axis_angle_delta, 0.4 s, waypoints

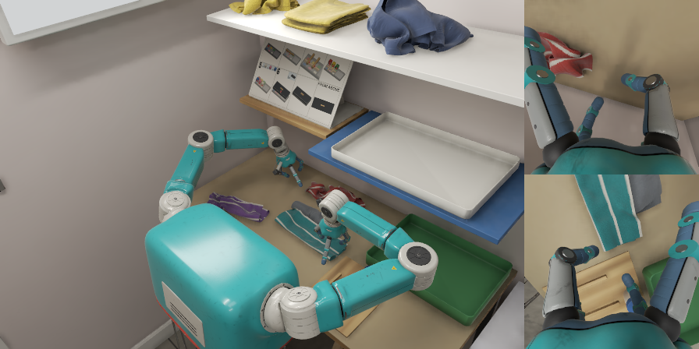R 426 -68 113, 21 20 -96, 42 -90 -10, 50, tips 0 -32 123, 96 0 108, 0 32 123, -93 0 111. L 645 321 81, 34 -7 -94, -83 44 -34, 40, tips 0 27 123, 96 0 108, 0 -27 123, -96 0 108. Base. Camera -377 -722 1153, 51 62 -59, 73 -68 -8

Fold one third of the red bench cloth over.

right position: -0.3 0.0 0.2; rotation: 0.04 -0.99 0.13 0.2; gripper: 5.1; thumb: 0.0 -0.1 0.0; index: 0.0 0.0 0.1; middle: 0.0 0.0 0.0; ring: -0.3 0.0 -0.3
left position: -0.3 0.0 0.2; rotation: -0.05 -1.00 0.02 0.2; thumb: 0.0 0.0 0.0; index: 0.0 0.0 0.0; middle: 0.0 0.0 0.0; ring: 0.0 0.0 -0.1
base: 0.8 0.0 0.0
